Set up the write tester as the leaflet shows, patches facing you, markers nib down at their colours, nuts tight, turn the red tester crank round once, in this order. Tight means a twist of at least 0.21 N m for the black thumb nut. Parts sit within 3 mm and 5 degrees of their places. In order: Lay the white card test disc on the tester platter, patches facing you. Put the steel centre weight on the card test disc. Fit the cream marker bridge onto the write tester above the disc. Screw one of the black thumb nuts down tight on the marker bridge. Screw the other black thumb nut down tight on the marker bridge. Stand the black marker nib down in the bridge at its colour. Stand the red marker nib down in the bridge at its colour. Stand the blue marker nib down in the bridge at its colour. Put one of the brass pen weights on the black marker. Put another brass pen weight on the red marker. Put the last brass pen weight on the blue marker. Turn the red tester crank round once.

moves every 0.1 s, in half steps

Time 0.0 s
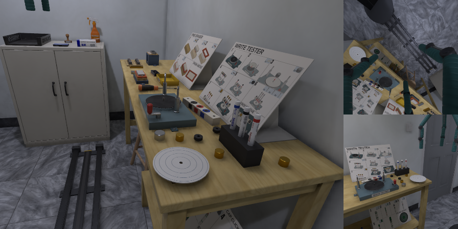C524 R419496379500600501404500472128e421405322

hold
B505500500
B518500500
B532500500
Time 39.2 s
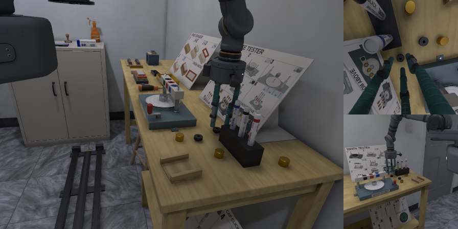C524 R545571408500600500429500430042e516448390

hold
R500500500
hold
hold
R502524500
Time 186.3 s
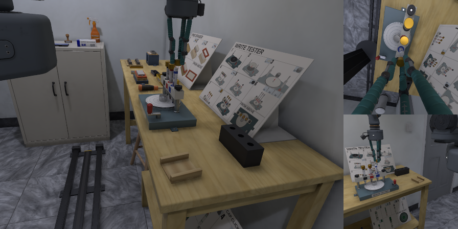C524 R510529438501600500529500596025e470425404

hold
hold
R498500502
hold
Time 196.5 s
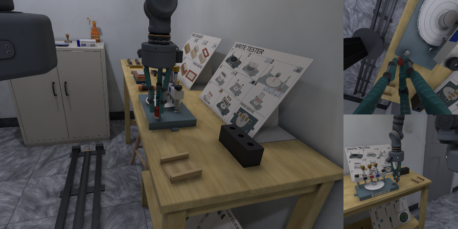C524 R493562407501600500510500599019e472434396

R470502517
R475500524
R480500529
R489500528
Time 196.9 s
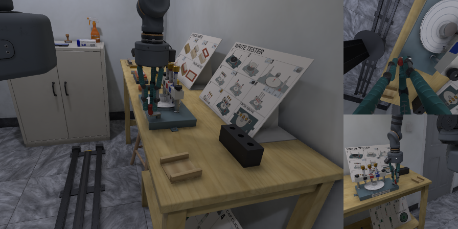C524 R488562411500600500510500600019e469434399

R494500519
R498500510
hold
hold
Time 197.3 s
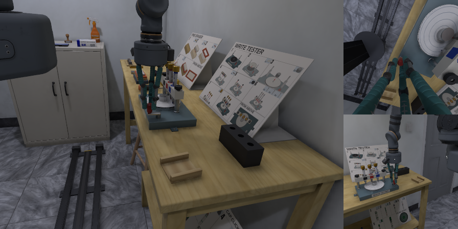C524 R487562413500600500510500600019e468434400

R500500502500500500511
hold
R500500502
hold
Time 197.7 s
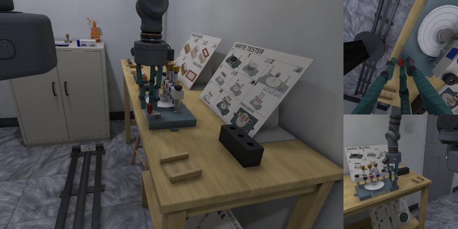C524 R487562413500600500510500600030e468434400

R500496500
R500478500
R502454502500500500504
R510432512500502500500
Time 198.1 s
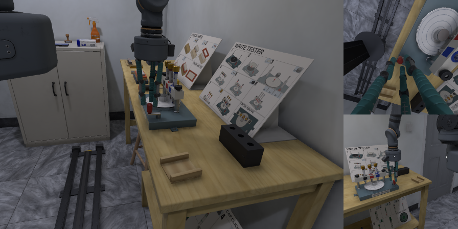C524 R488557414500600500510500600030e466430399

R518420524500504500500e474456489
R523416531500504500500e475460491
R524416533500504502500e479466492
R528418538500506502500
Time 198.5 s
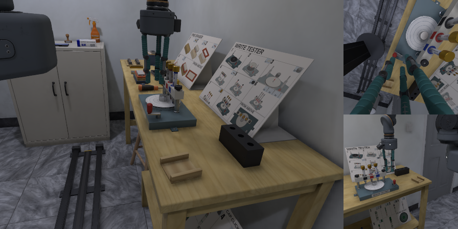C524 R492539420500600500512499599034e460420396

R532426545500506500500
R540446556500506500500
R550466568500506500500
R557486576
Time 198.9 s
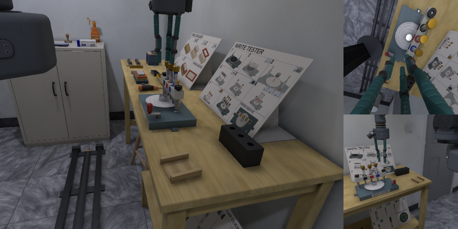C524 R500526431500600500517500599034e462419400

R553500573500504500500
R532514545
R510520514
R500514500
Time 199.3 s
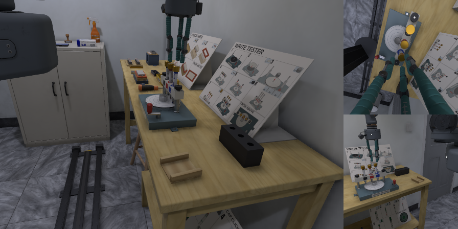C524 R508528442500600499519501598034e469426406

hold
R500502500
hold
hold
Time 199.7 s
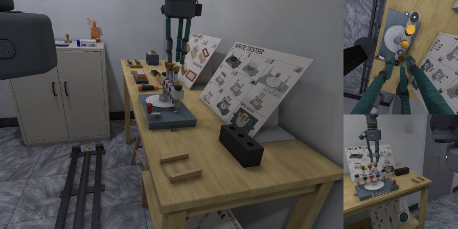C524 R508529441500600500519500598034e469426406

hold
hold
hold
hold
R501500504
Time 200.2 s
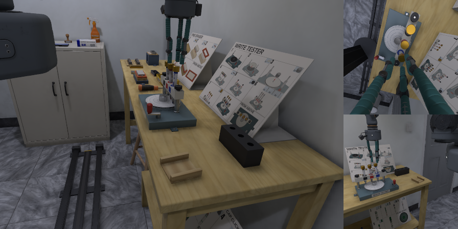C524 R508529441500600500519500598034e469426406

R504504509
R503524507
R502538500
R500528500
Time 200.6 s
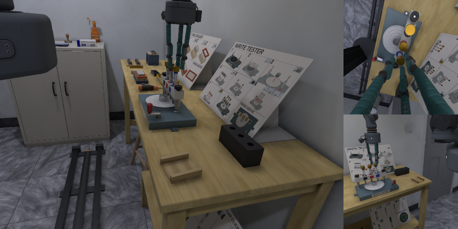C524 R508534443500600500519500598034e471430408

hold
hold
R500498500500500500488
hold
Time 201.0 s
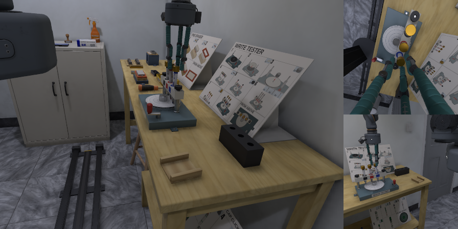C524 R508534443500600500519500598033e471430408

hold
hold
hold
hold
R500500498500500500496
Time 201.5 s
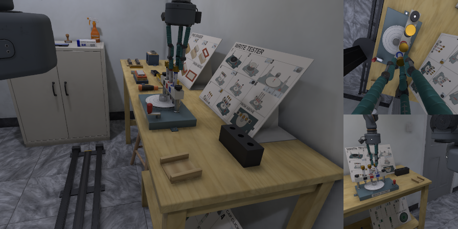C524 R508534443500600500519500598025e471430408

R497498493
R496498491
R495498493
hold
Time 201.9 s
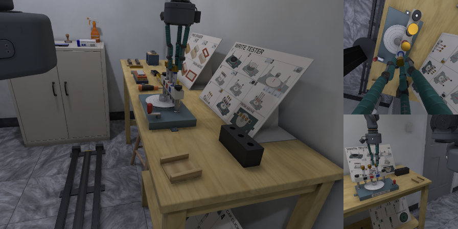C524 R507534441500600500519500598025e470429407

hold
hold
R500500498
R499500496
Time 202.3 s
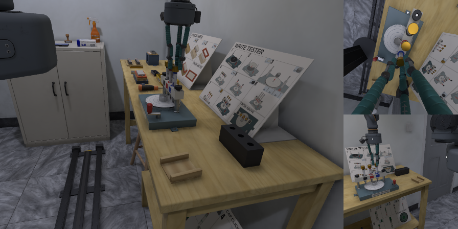C524 R508534441500600500519500598025e470429407

hold
R498500498500500500510
R500500500
hold
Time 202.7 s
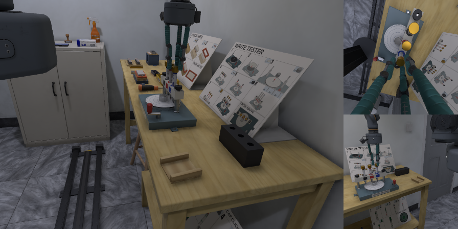C524 R507534441500600500519500598034e470428407

hold
R500496500
R500478500
R497464504
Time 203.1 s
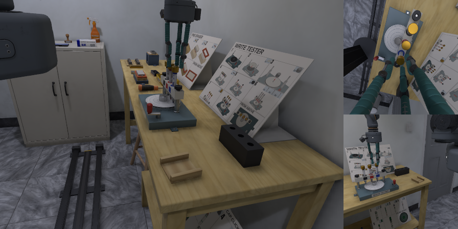C524 R507531441500600500519500598035e469427407

R492472523
R486492544
R481502556
R484506552
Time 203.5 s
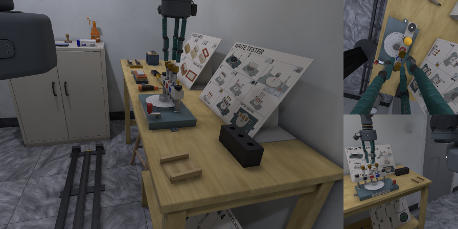C524 R504529452500600500519500598035e468429412

R490522531
R496538509
R500528500
hold
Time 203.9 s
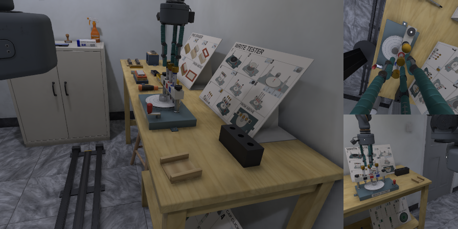C524 R503534453500600500519500598035e468433414

hold
R500498500502500500487
hold
hold
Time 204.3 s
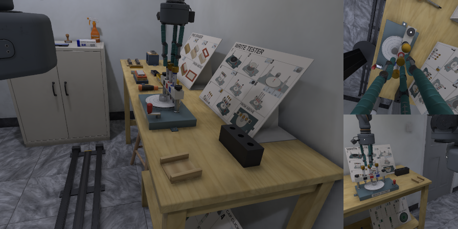C524 R503534453500600501519499598029e468432413

hold
hold
hold
R500500498500500500496
R505500497
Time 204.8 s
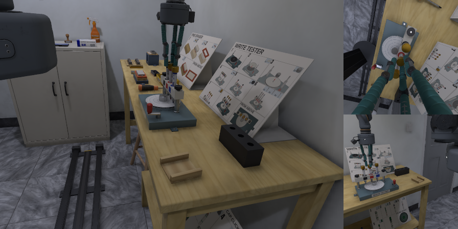C524 R503534452500600501519499598026e468432413

R507498495
hold
hold
hold
R500500498
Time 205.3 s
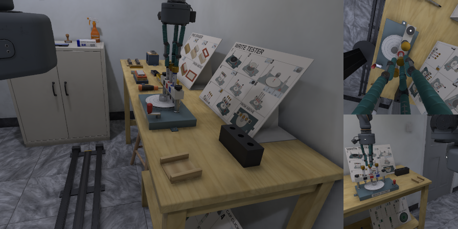C524 R504534452500600501519499598026e469432413

R502500498
R502500498
R502500498500500500510
R500500500498500500509
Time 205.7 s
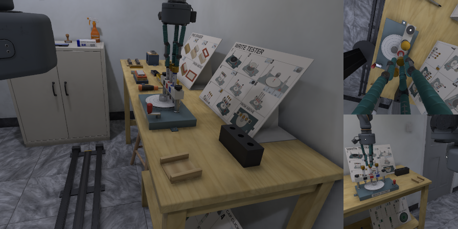C524 R505534452500600501519499598027e469432413

R500500500
R500500500500500500500
R502496500
R500478500
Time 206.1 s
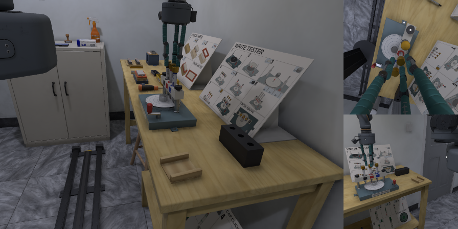C524 R505533452500600500519500598035e469432413

R497462504
R490472522
R484492544
R480504553
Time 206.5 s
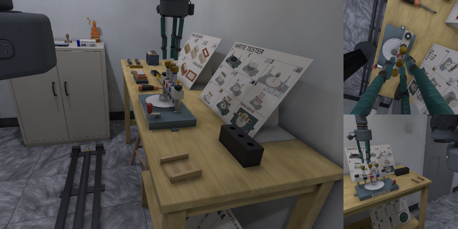C524 R502528458500600500519500598035e468431415

R483508550
R488522530
R496536509
R500528500
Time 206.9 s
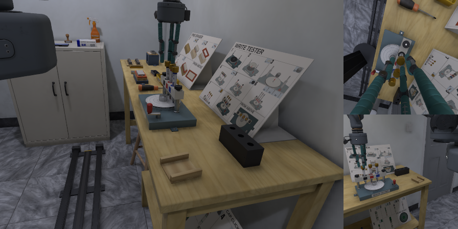C524 R500534463500600500519500598035e468437419

hold
R500500500
R500498500500500500488
hold
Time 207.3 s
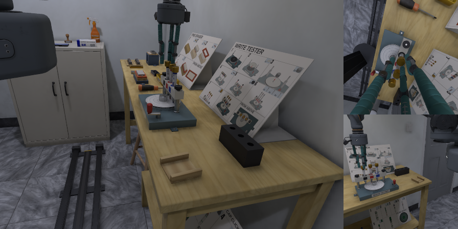C524 R500534463500600500519500598035e468437419

hold
hold
R500500500
hold
